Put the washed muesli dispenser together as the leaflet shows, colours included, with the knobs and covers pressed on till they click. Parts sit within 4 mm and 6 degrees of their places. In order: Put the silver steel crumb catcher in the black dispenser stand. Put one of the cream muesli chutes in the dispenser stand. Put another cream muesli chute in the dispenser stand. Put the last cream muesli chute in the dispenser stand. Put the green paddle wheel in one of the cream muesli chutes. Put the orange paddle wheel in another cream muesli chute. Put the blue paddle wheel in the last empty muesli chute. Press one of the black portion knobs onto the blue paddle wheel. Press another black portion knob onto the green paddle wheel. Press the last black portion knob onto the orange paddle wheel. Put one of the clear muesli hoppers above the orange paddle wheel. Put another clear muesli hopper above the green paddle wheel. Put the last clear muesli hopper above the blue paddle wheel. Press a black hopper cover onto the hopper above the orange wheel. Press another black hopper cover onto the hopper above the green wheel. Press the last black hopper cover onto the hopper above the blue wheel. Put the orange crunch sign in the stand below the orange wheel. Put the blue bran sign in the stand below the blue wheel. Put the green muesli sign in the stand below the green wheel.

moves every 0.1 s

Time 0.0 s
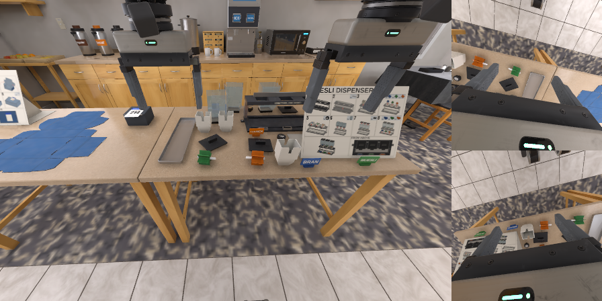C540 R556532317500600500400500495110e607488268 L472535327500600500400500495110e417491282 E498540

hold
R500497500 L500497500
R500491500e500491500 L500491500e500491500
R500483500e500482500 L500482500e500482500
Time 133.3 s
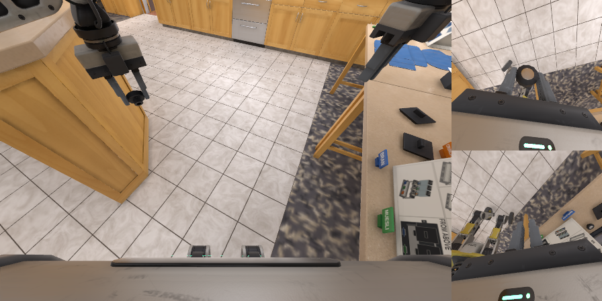C554 R585548336500600500590500544012e617506273 L442563335500600500585500553040e392518277 E500554

B562496426
B565496422
L501500500 B567495419
B568495418
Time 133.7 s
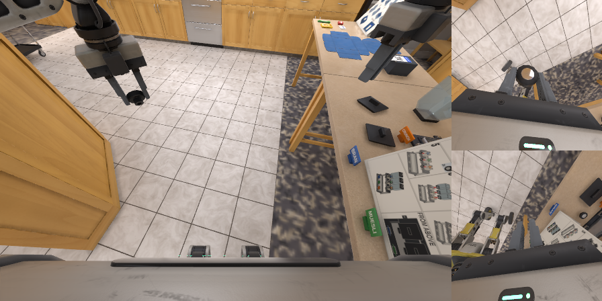C554 R585548336500600500590500544012e617506273 L442563336500600500585500553040e392518276 E500554

B570494417
B571494415
B571494415
B570495415
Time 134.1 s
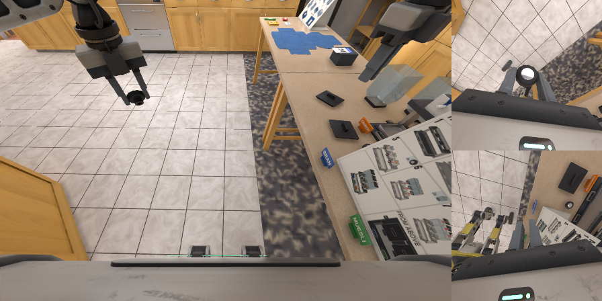C554 R585548336500600500590500544012e616506273 L442563336500600500585500553040e392517276 E500554

B569495416
B568495418
B567495421
B565495423
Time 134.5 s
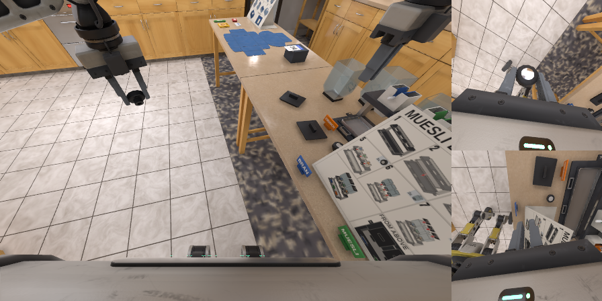C554 R585548336500600500590500544012e617506273 L442563336500600500585500553040e392517277 E500554

B561496426
B558496430
B554497435
B550497440
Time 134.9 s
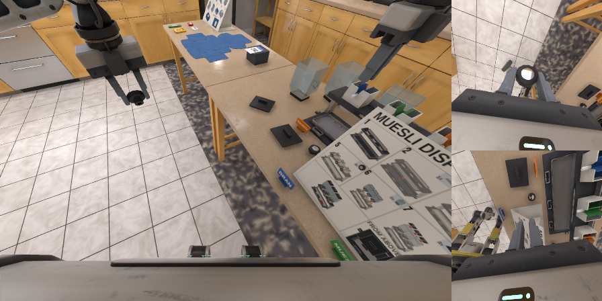C554 R585548336500600500590500544012e617506273 L442563335500600500585500553040e392517278 E500554

B546498445
B542498450
L499500499 B536499457
R499500500 B530499463
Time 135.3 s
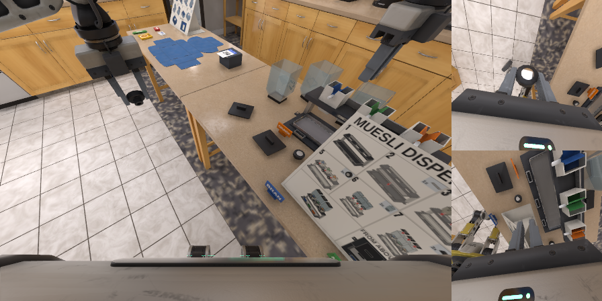C555 R585548336500600500590500544012e617506273 L442563335500600500585500553040e392517280 E500554

B525499470
B520500477
B514500484
R499499500 L499500499 B507500491
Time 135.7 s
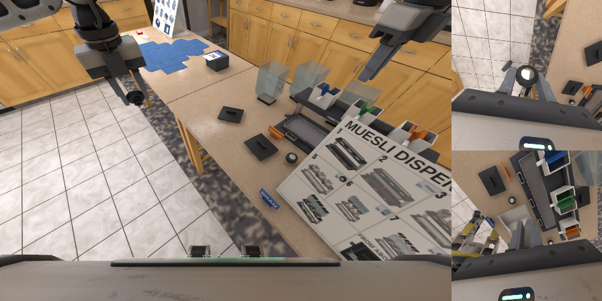C555 R585548336500600500590500544012e618506273 L442563335500600500585500553040e393518282 E500554

L499499498 B502500495
B499500490
B498500477
L502500501 B497500464
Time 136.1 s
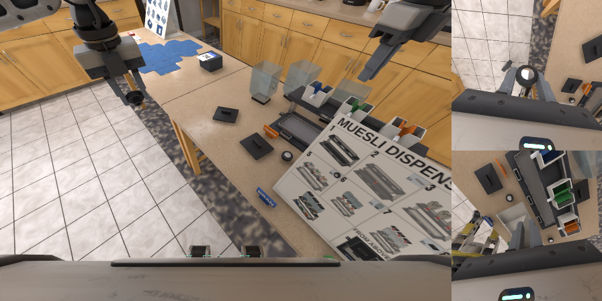C554 R584548336500600500590500544012e617506276 L442563335500600500585500553040e392518282 E500554

R502501499 B496500452
B496500442
B495501434
B495501429
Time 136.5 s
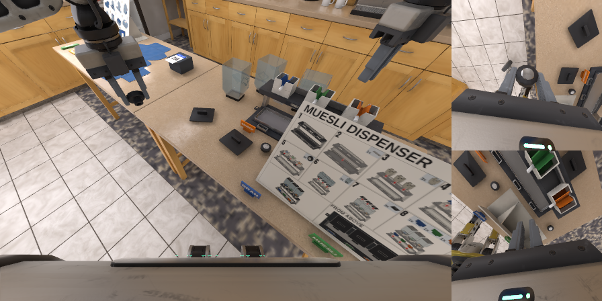C554 R585548336500600500590500544012e616506277 L442563335500600500585500553040e391518281 E500554

B494501425
R501499499 L501499500 B494500423
B494500423
B495500426
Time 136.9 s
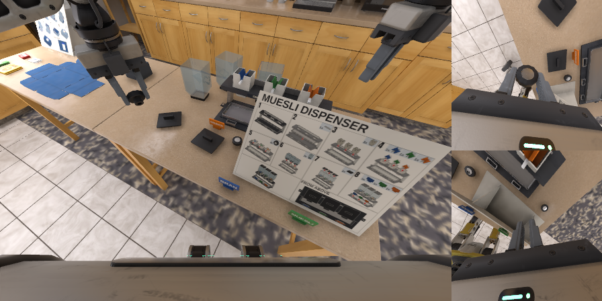C554 R585548336500600500590500544012e616506277 L442563335500600500585500553040e391517281 E500554

B495501432
R499500501 B495501440
B496500449
R499500500 L499500500 B497500459
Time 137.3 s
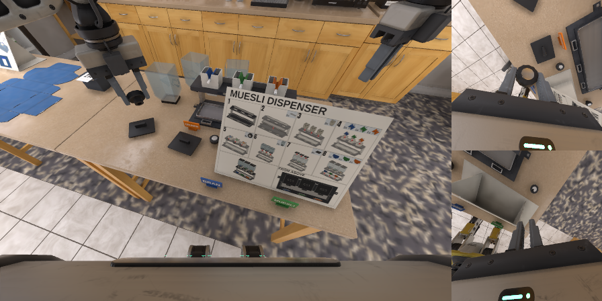C554 R585548336500600500590500544012e617506276 L442563336500600500585500553040e392517282 E500554

L499501500 B498500470
R499500501 B499500483
R498500501 L498500499
hold
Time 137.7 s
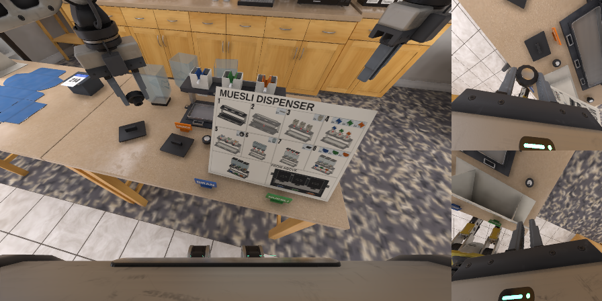C554 R584548336500600500590500544012e618506274 L442563335500600500585500553040e393518283 E500554

hold
hold
hold
L501501501500503500500
L502501503501507500500
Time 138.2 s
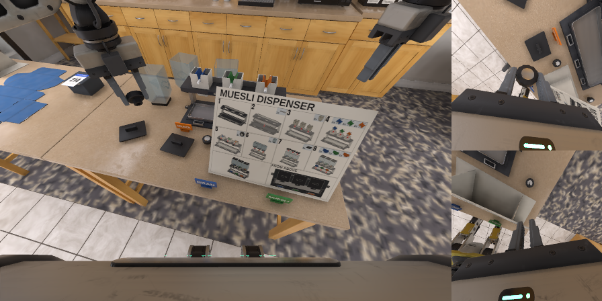C554 R584548336500600500590500544012e618506274 L442563335500600500586500552040e393518283 E500554

L503502505502511500500
L504503507503515500500
L505504508503518499500
L505504509503519500500
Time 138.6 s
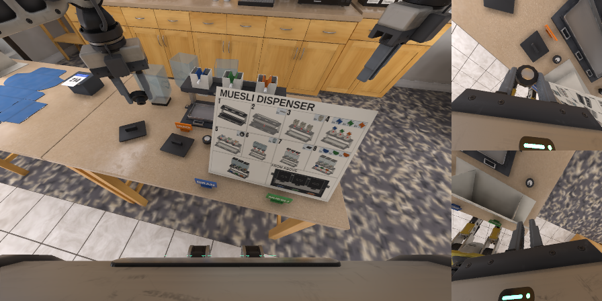C554 R584548336500600500590500544012e618506274 L443564338500600503593499536040e394518284 E500554

L505503508503519500500
L506503508503519500500
L505504508503519501500
L505504508503520501500
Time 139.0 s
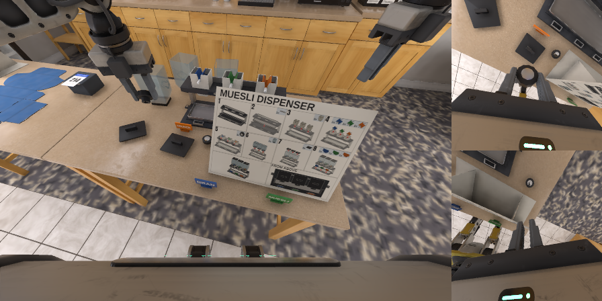C554 R584548336500600500590500544012e618506274 L446566342501600507600498504040e395520286 E500554

L505504508503520501500
L505503509504519501500
L505503509504519501500
L505503508503519501500
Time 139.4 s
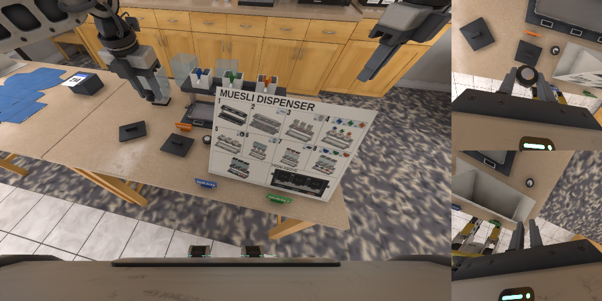C554 R584548336500600500590500544012e618506274 L448567345503599511597500475040e397521287 E500554

L505504508503519502500
L505504508503519502500
L505504508504519502500
L505503508504518502500
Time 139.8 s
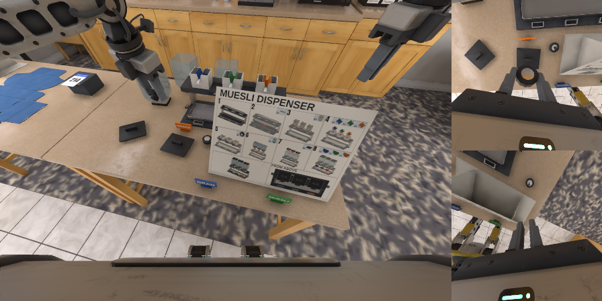C554 R584548336500600500590500544012e618506274 L450569349504599515586505449040e398522289 E500554

L505503508504518503500
L505503508503519503500e504497503
L505504508503519503500
L506503508504519503500
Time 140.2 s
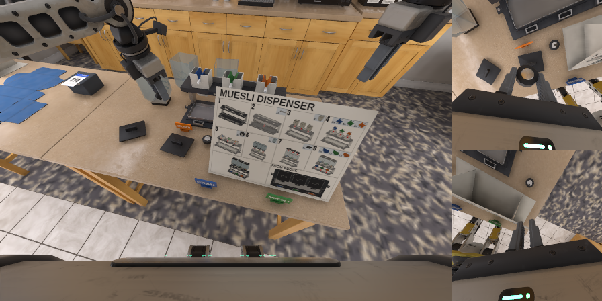C554 R584548336500600500590500544012e618506274 L452570352504598519568511427040e400521290 E500554

L505504508504519503500
L505503509504518503500
L505503508504518503500
L505503508504519504500
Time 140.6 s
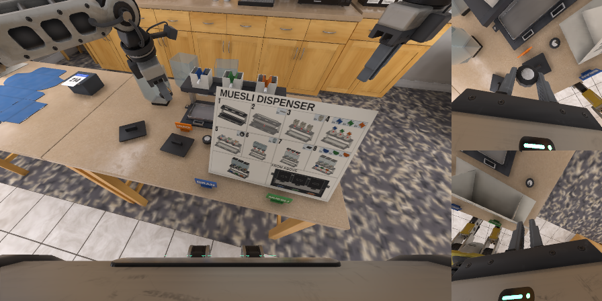C554 R584548336500600500590500544012e618506274 L455572356505597523544519412040e401522291 E500554

L505504508504519504500
L505504508504518504500
L505504508504518504500
L505503508504518505500
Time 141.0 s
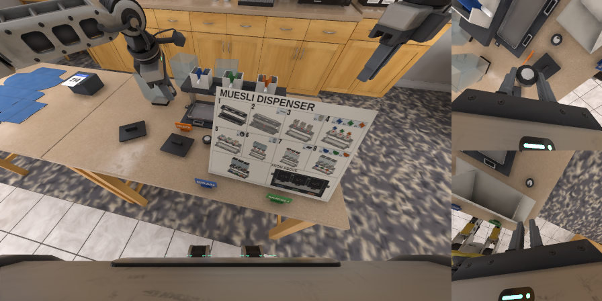C554 R584548336500600500590500544012e618506274 L457573360506596527517526405040e403523293 E500554

L505503508504518505500
L506503508504519505500
L505504508504519505500
L505503509504518505500
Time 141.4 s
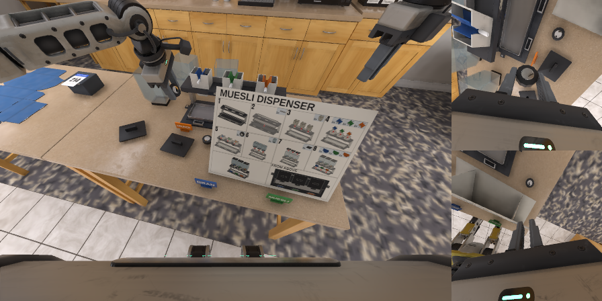C554 R584548336500600500590500544012e618506274 L459575363507595531488531406040e405524294 E500554

L505503509504518505500
L505503508505518506500
L505503508505518506500
L505503508504518506500
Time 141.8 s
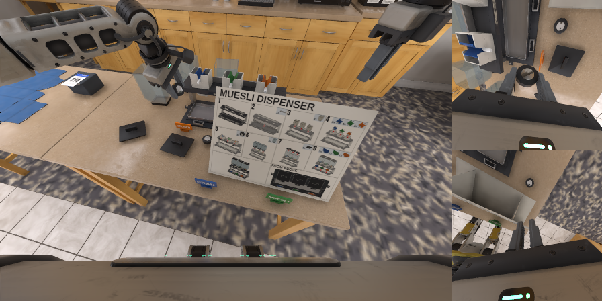C554 R584548336500600500590500544012e618506274 L461576367508593535460535415040e407525295 E500554

L505504508504517506500
L505504508504517506500
L505504508505518507500
L505503508505518507500
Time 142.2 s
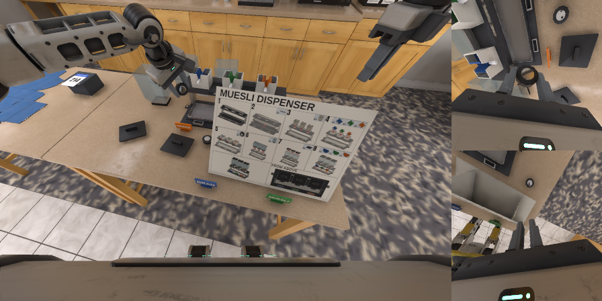C554 R584548336500600500590500544012e618506274 L463578370508592538436535431040e409525297 E500554

L505503508505517507500
L506503508504517507500
L505503508504517507500
L505503508505517507500
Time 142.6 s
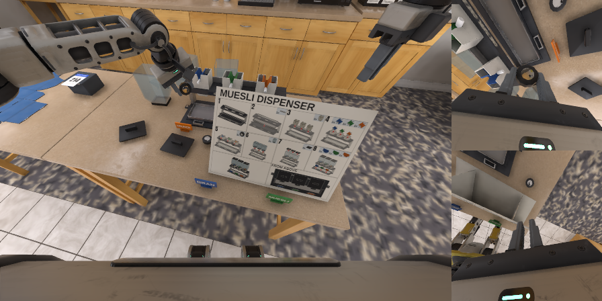C554 R584548336500600500590500544012e618506274 L465579374509590542418530452040e411526298 E500554

L505503508505517508500
L505503508505517508500
L505503508505517508500
L505504508505517508500
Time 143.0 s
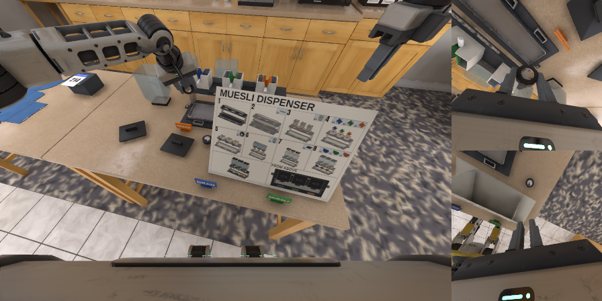C554 R584548336500600500590500544012e618506274 L468581377510588546405522477040e413527299 E500554

L505504508505517508500
L505503508505517508500
L505503508505517509500
L506504509505516509500
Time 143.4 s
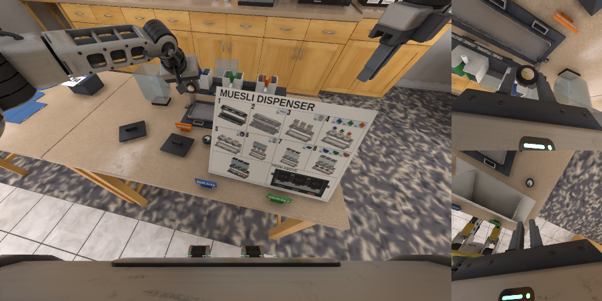C554 R584548336500600500590500544012e618506274 L470582381511586549401510504040e415527300 E500554

L505505510504514508500
L504507511503511506500
L504507510502507504500
L503506508
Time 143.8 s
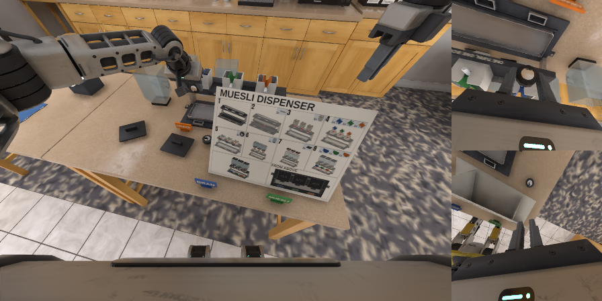C554 R584548336500600500590500544012e618506274 L472585385511585551402500521040e419529302 E500554

L501503504
hold
hold
hold
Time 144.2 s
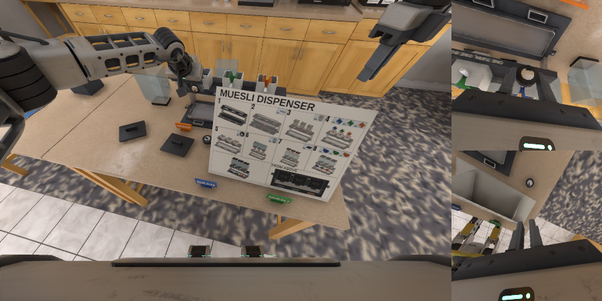C554 R584548336500600500590500544012e618506274 L472586386511585552402500521040e420529303 E500554

L500500503
L500500506500501500500
L502500509
L503500511
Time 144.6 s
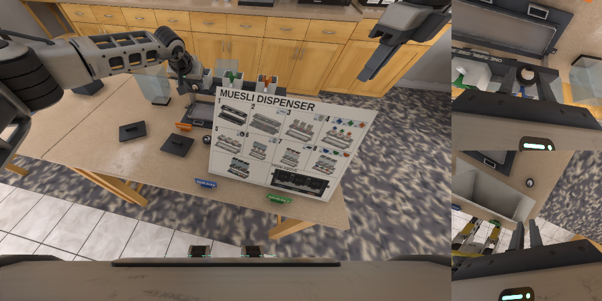C554 R584548336500600500590500544012e618506274 L472586389512585551402500522040e422530303 E500554

L503500512
L503499512
L503499511
L503500510501500500500
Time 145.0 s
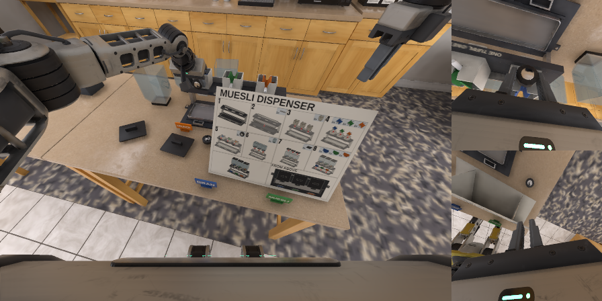C554 R584548336500600500590500544012e618506274 L473586394512585551402500522040e428531305 E500554

L502500509
L502500511
L502500511
hold
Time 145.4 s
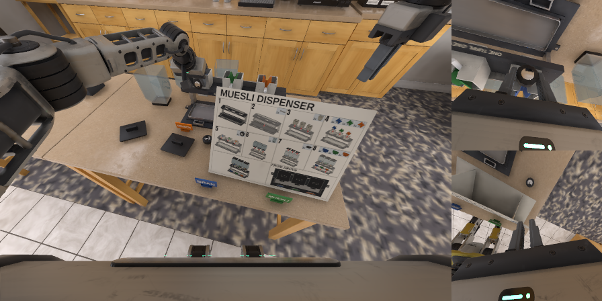C554 R584547337500600500590500544012e618506275 L474585395511586550402500522040e431531306 E500554

hold
L501501508
L500501504
L499501500
L498501496
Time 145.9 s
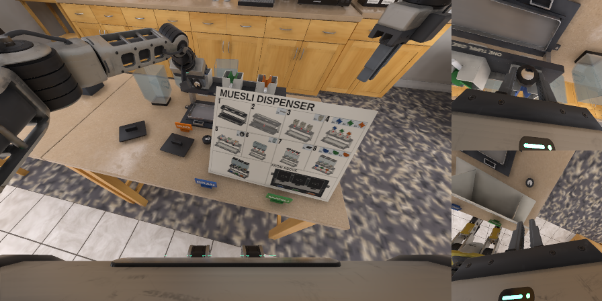C554 R584548336500600500590500544012e618506274 L473585394512585551402500522040e428531305 E500554

L498500494
L498499493
R499500500 L498499495
hold
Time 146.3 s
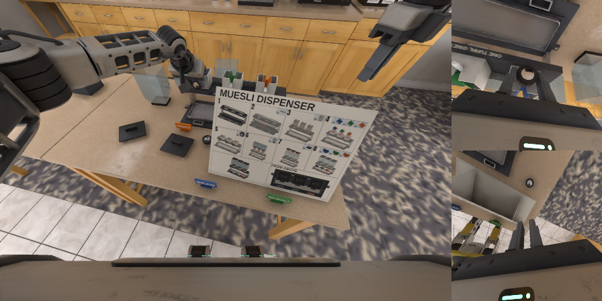C554 R584548336500600500590500544012e618506274 L473585392512584553402500522040e425530304 E500554

hold
hold
L500500500
L501500503
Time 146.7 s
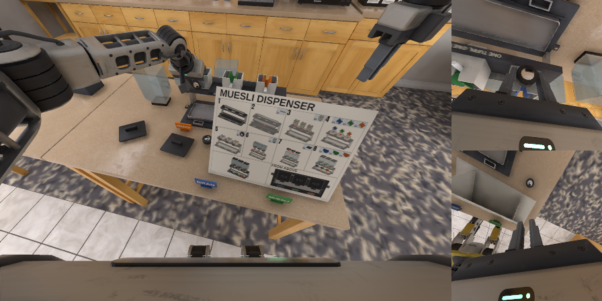C554 R584548336500600500590500544012e618506274 L473586393512584552402500522040e426530304 E500554

L501500503
R501500500 L501500502500500500516
hold
hold
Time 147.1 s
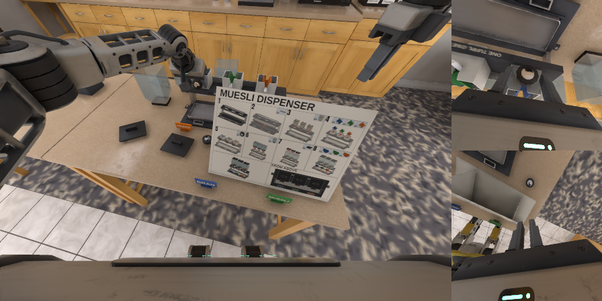C554 R584548336500600500590500544012e618506274 L473586393512585552402500522056e427531305 E500554

hold
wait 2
L499496497
L498490494
L497481490
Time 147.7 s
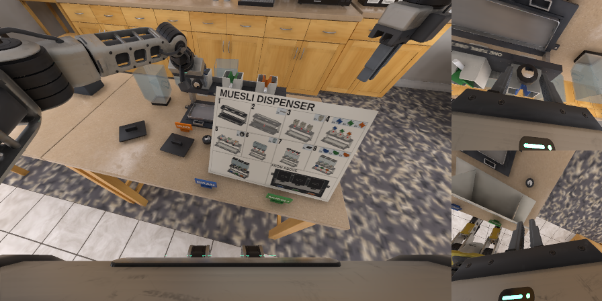C554 R584548336500600500590500544012e618506274 L473584392512585552402500522056e425529304 E500554

L497477485e483483494
L498480480501501499500
L499489477502504498500
L501506473504507497500
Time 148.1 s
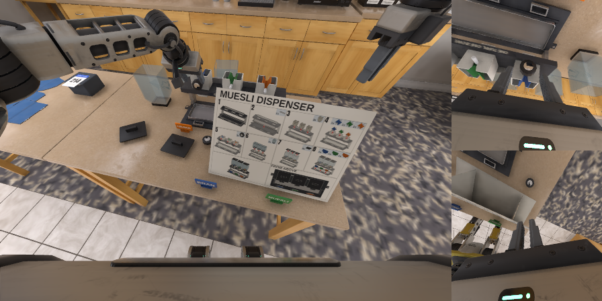C554 R584548336500600500590500544012e618507274 L472577384514583553403501524056e416525301 E500554

L504520470507510495503
L507532466508511494500
L508535466510512494503
L508536465511512494500
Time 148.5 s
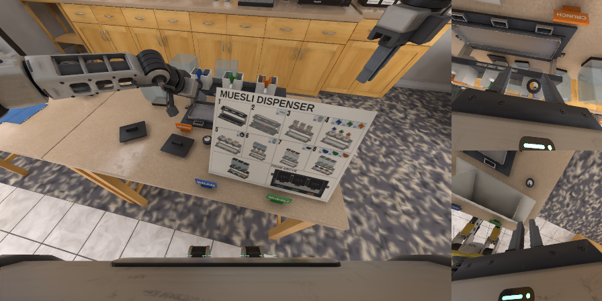C554 R584548336500600500590500544012e618507274 L475588370529575560408504540061e403532293 E500554

L507536465511512495500
L507535465511511495500
L507533466512511495503
L506528473510508496500e489538475
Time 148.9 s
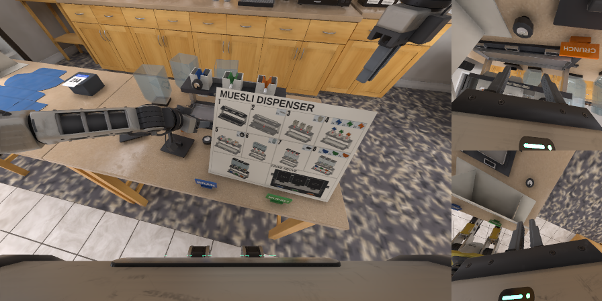C554 R584548336500600500590500544012e618507274 L478603355545561565417503555064e395546283 E500554

L505522481507506497500e494540475
L504518486506504498500e498545470
L501515490505503499500e501538472
L499511494e502525480
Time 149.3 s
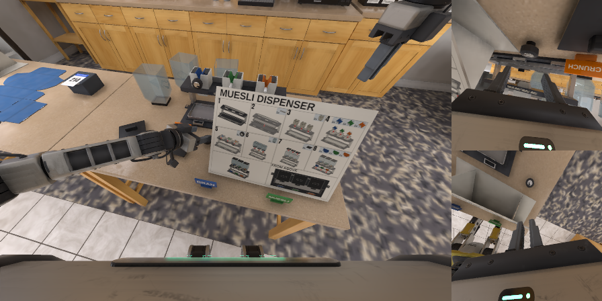C554 R584548336500600500590500544012e618506274 L480611348551554567421500561064e394563271 E500554

L500506498501501499500
L501503499
hold
hold
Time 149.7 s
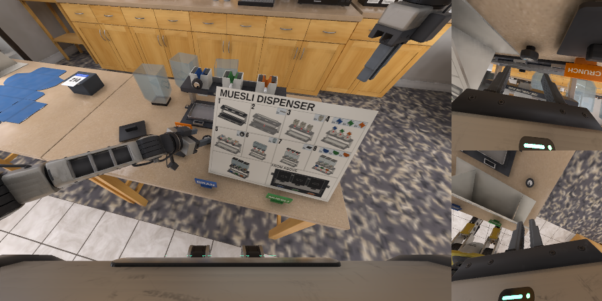C554 R584548336500600500590500544012e618506274 L480612348552553567421500562064e394566269 E500554

L504503502500496500500e510520490
L505508503500493500500e520539479
L504515505500492500500e529546474
L503520508500493500500e534543475
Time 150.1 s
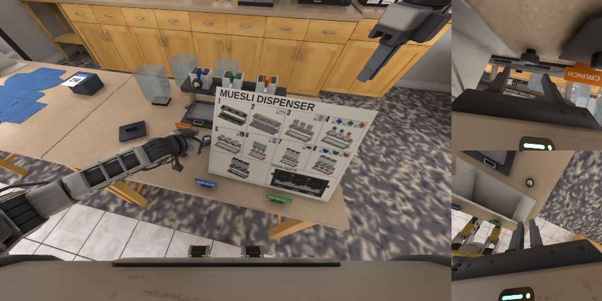C554 R584548336500600500590500544012e618506274 L481616349547553571417500555064e402579262 E500554

L504521509e529530484
L505518508e519516495
L503511506
L502506503
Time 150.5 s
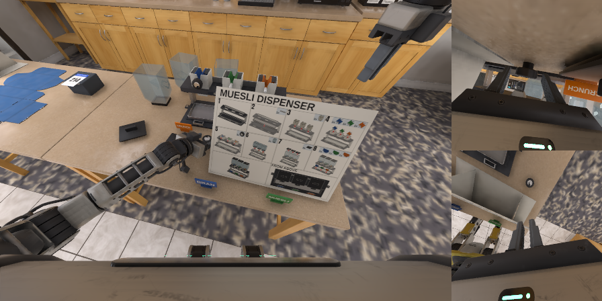C554 R584548336500600500590500544012e618506274 L483623352545553572415500553064e411587258 E500554

L501502501
hold
hold
L500500500500500501466
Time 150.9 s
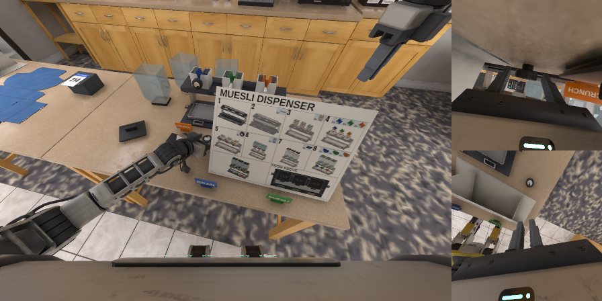C554 R584548336500600500590500544012e618506274 L483623352545553572415500553064e411587259 E500554

hold
L501500500500500500500
L500500500
hold
hold
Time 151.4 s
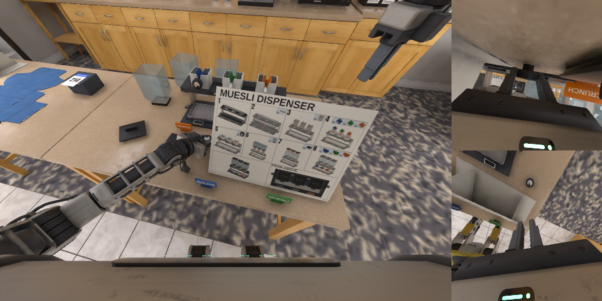C554 R584548336500600500590500544012e618506274 L483623352545553572415500553040e411587259 E500554

L500494500
L500487500499499499500
L500476500498497497500
L500467500496495495500
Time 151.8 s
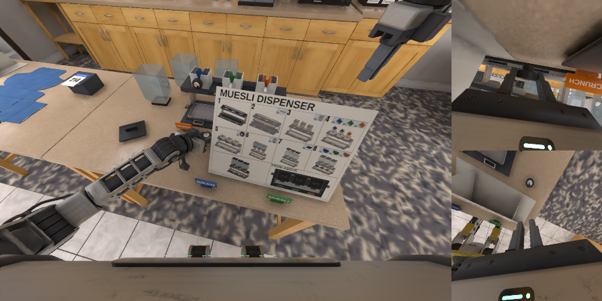C554 R584548336500600500590500544012e618506274 L483616352544553572413504550040e410586259 E500554

L500460500493493492500
L500459500491491490500
L500458500490489489500e506499508
L500458500490489488500e509500510
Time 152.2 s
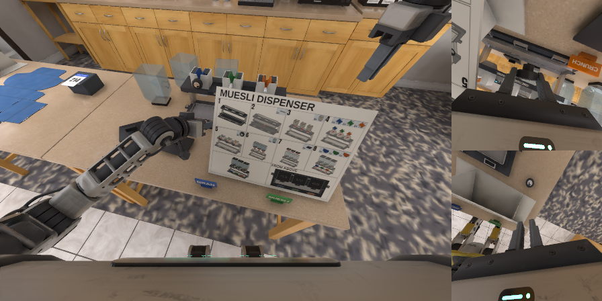C554 R584548336500600500590500544012e618506274 L483598352542556571409523535040e410585263 E500554

L500458500490489488500e510499513
L499458500490488489500
L500457500490488489500
L500457500491488489500
